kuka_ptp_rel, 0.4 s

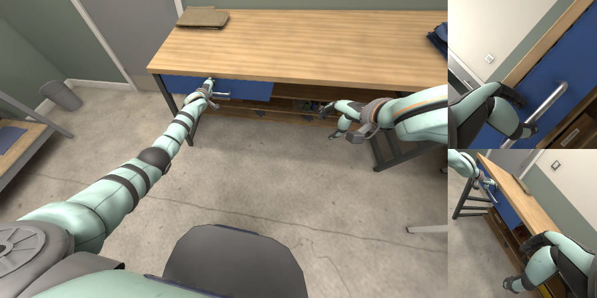R joints 90 86 -77 131 71 -62 82, 516 -204 878, 8 3 -100, 95 29 9, 53, tips 13 6 104, 18 72 105, 3 72 105. L joints 58 16 -5 47 -7 -18 37, 800 217 723, 60 -1 -80, -80 1 -60, 37, tips 13 -15 104, 18 -64 105, 4 -66 104. Torso joints 142. Base. Head 12 46. Camera 206 15 1231, 47 14 -87, 19 -98 -5

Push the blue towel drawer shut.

R: PTP_REL {A1 0.09, A2 0.17, A3 0.06, A4 0.22, A5 0.07, A6 -0.09, A7 0.09}
R: GRIP(53.2)
L: PTP_REL {A1 -4.66, A2 9.47, A3 -10.12, A4 18.03, A5 18.71, A6 -14.08, A7 1.39}
L: GRIP(42.4)
L: SET_middle({middle_x 0.1, middle_y 2.3, middle_z 1.3})
